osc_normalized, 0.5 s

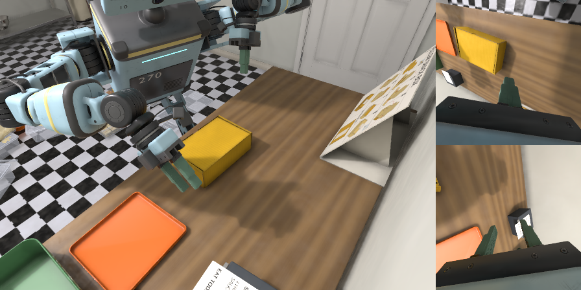R 709 -184 173, 65 28 -71, 65 27 71, 50. L 409 177 201, 35 -28 -89, -24 90 -37, 0. Base. Camera 1070 -312 642, -63 36 -69, 53 85 -4

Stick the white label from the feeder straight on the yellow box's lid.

[0.607, -0.356, 0.006, 0.170, -0.450, 0.072, 0.25, 0.000, 0.000, 0.000, 0.000, 0.000, 0.000, 1.00, 0.000, 0.000, 0.000]
